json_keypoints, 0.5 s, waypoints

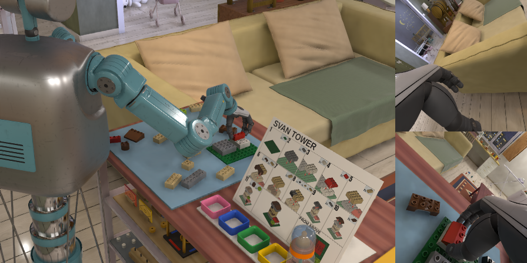R 488 -522 854, 0 0 -100, 77 -64 0, 43, tips 15 18 124, 21 76 125, 4 76 125. L 625 162 947, 0 0 -100, -100 0 0, 73, tips 15 -3 124, 21 -91 125, 4 -91 125. Base. Camera -1199 -839 1852, 83 23 -50, 27 -96 1
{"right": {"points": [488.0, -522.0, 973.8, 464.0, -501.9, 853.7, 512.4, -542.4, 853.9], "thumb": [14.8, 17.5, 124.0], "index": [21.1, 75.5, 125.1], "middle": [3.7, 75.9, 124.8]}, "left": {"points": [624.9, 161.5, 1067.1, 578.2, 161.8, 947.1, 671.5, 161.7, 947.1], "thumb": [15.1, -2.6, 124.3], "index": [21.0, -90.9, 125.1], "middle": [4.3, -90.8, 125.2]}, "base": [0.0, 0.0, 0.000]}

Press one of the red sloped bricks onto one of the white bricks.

{"right": {"points": [488.3, -522.0, 972.7, 457.1, -496.6, 852.9, 518.0, -547.5, 852.6], "thumb": [14.8, 7.5, 124.0], "index": [21.2, 86.0, 125.1], "middle": [3.7, 86.2, 124.9]}, "left": {"points": [625.9, 160.7, 1066.5, 579.0, 161.1, 946.5, 672.4, 160.9, 946.4], "thumb": [15.3, -2.3, 124.3], "index": [20.9, -91.2, 125.1], "middle": [4.3, -90.7, 125.2]}}
